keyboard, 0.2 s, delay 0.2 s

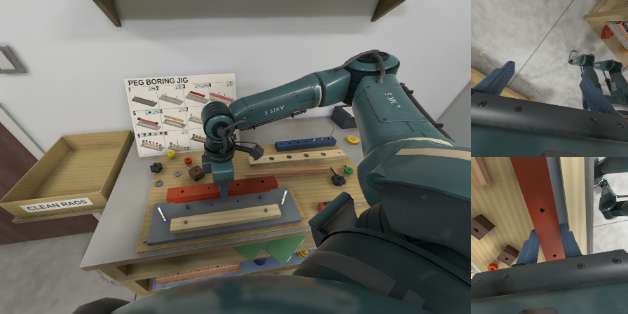R -33 395 314, 1 100 0, 16 0 -99, 34. L -558 211 -189, 0 100 0, 81 0 59, 110. Base. Head -36 42. Camera 500, 0 67 74, 100 0 0

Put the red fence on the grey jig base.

R> f17 x34
